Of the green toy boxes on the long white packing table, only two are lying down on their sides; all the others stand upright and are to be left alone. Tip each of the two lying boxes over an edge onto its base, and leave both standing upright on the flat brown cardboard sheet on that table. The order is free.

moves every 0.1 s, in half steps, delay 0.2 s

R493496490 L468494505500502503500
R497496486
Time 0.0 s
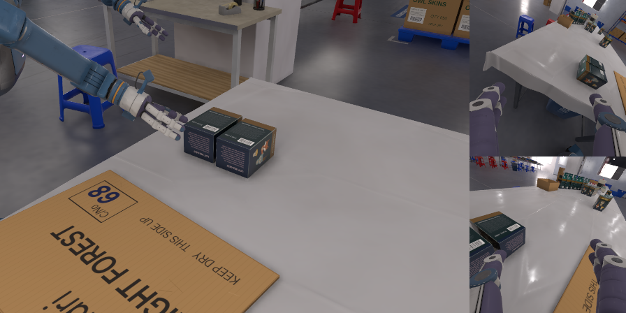C532 R472622479589544491503474403126t500425646i512574647m488574647e374543438 L431615647578552465479469407126t500575645i512426647m488426647e307553675

R503498489500500500500
R514500494501496501500
R528502499503494506500 L468494505
R541504503503490508500
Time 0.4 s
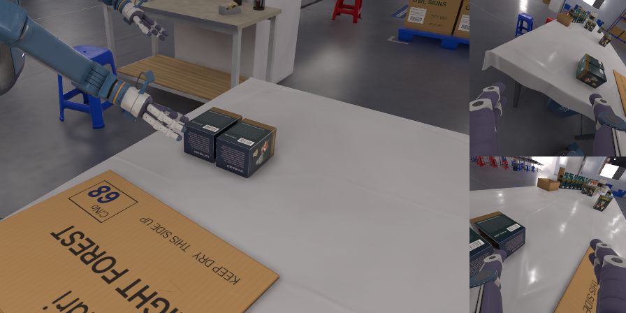C532 R474622478589544492504474403126t500425646i512574647m488574647e375542439 L431615647577553464478469407126t500575645i512426647m488426647e307552675

R551504510504486510500
R557504516504484513500
R560504524505482515500
R560504536503480520500
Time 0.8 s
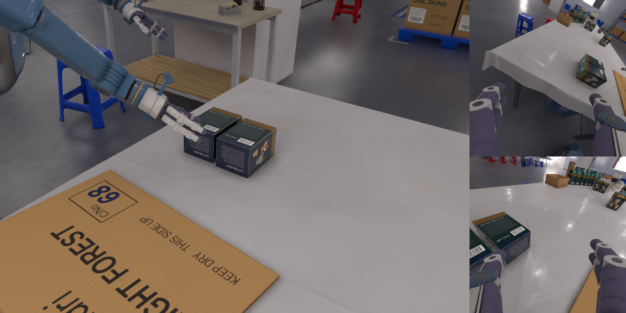C532 R486624482586551501515478404126t500425646i512574647m488574647e381537450 L431615647577553464478469407126t500575645i512426647m488426647e307552675

R559502548502478524500
R552496561499474527500
R545502574494472530500
R539504590486472531500
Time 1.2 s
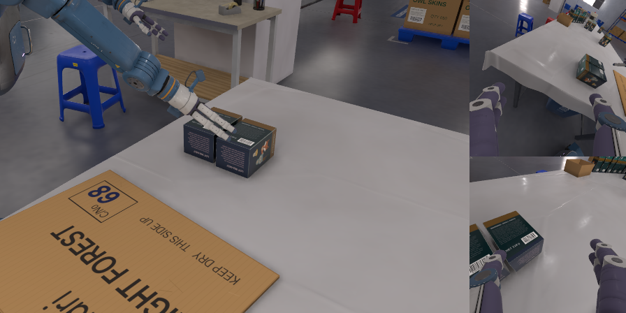C532 R500626493575565515533483407126t500425646i512574647m488574647e391535468 L431615647577553464478469407126t500575645i512426647m488426647e307552675

R525498599481470531500
R508502605478470529500
R494504605476470527500
R484504604475472526500 L466494503
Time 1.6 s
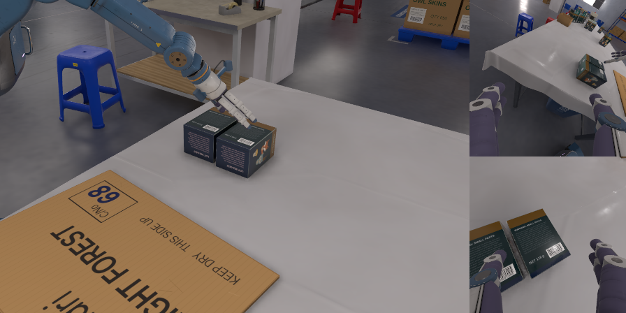C532 R506628517551584519559482422126t500425646i512574647m488574647e399540491 L431615647577553464478469407126t500575645i512426647m488426647e307552675

R474504597476474522500
R466504587479478519500
R462504577481482517500
R460504564485486516500
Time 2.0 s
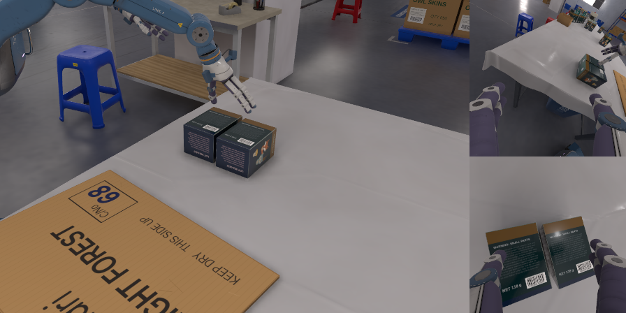C532 R501630538533594510575480437126t500425646i512574647m488574647e402548510 L431615647577553464478469407126t500575645i512426647m488426647e307552675

R461504549488488513500
R468504533492492509500
R475506515496496504500
R482506502499498504500
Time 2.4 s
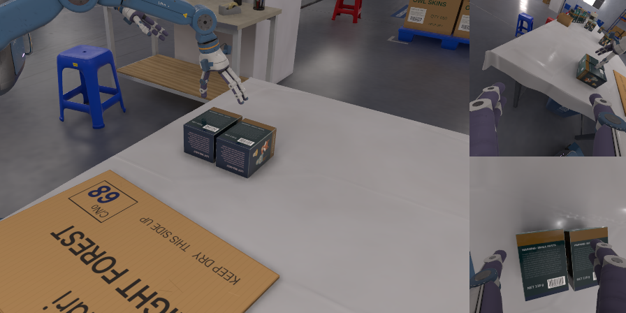C532 R496630547526597504581481444126t500425646i512574647m488574647e402553519 L431615647577553464478469407126t500575645i512426647m488426647e307552675

hold
hold
hold
hold
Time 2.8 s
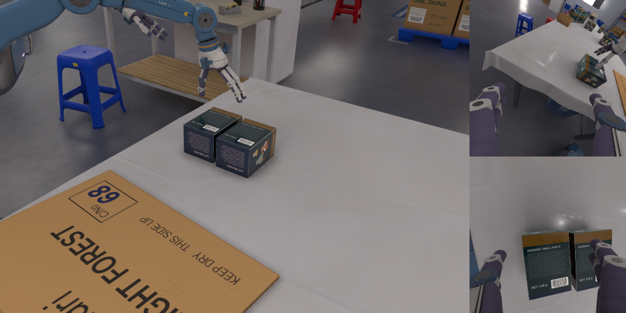C532 R495630548524597504582482445126t500425646i512574647m488574647e402553519 L431615647577553464478469407126t500575645i512426647m488426647e307552675

hold
R483504495
R483502495500500500500
hold
R484504496
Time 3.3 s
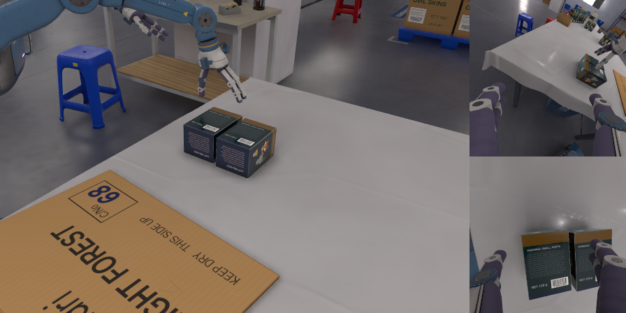C532 R495630548525597504581482445126t500425646i512574647m488574647e402552519 L431615647577553464478469407126t500575645i512426647m488426647e307552675

hold
hold
R486546497500500500500
R484586499
R487580499
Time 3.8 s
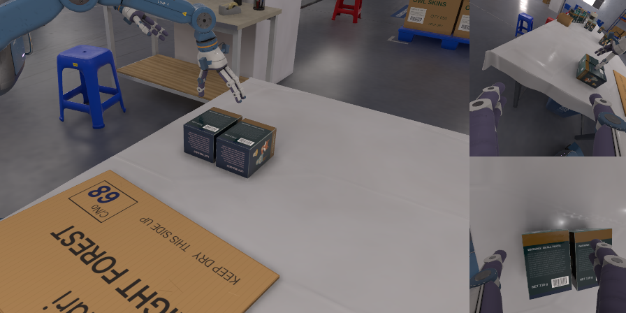C532 R494634548525597504581481445126t500425646i512574647m488574647e402553519 L431615647577553464478469407126t500575645i512426647m488426647e307552675

R493542499
R490520499
R487512499
R484506502
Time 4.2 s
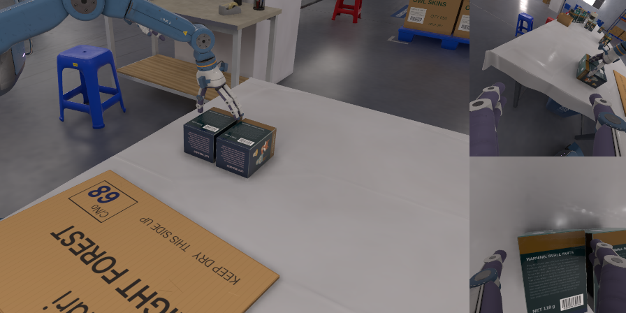C532 R494646548525597504581482445126t500425646i512574647m488574647e404558520 L431615647577553464478469407126t500575645i512426647m488426647e307552675

R482504505
R480500506501498499500
R480500503501496499500m500498501
R486506500500494500500
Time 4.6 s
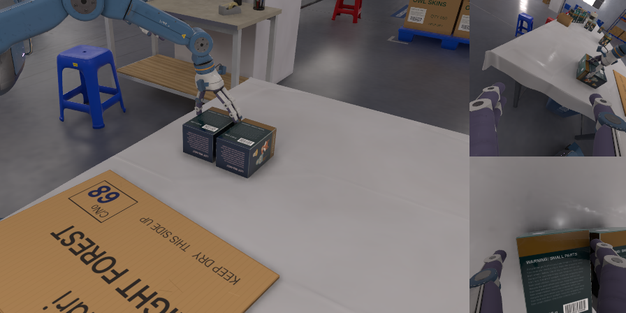C532 R492648549525597504582481445126t500425646i512574647m488575646e403557521 L431615647577553464478469407126t500575645i512426647m488426647e307552675

R493516496500492500500m500497501
R497522492
R500520492500496500500
R498512493
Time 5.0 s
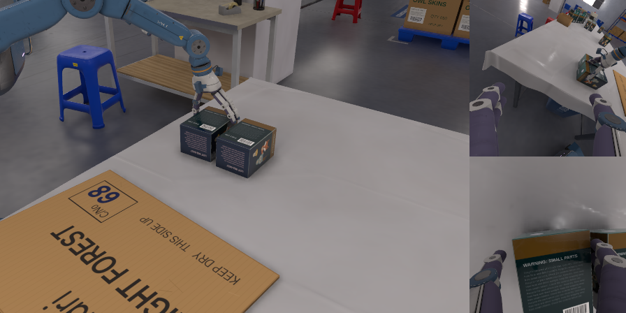C532 R492651548525597505584481449126t500425646i512574647m488574647e403557521 L431615647577553464478469407126t500575645i512426647m488426647e307552675

hold
Rm500501500
Rm500501500
hold
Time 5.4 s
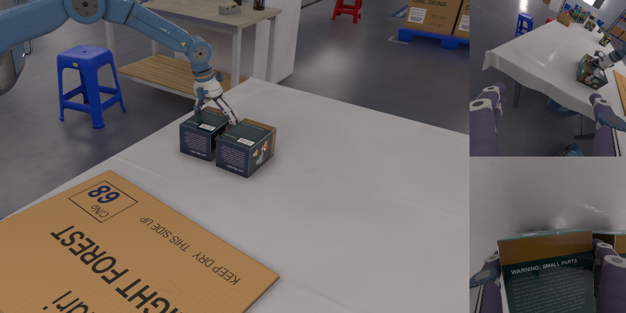C532 R492653548525597505584481450126t500425646i512574647m488574647e404559520 L431615647577553464478469407126t500575645i512426647m488426647e307552675

hold
R493496502
R493494502
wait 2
R493498499
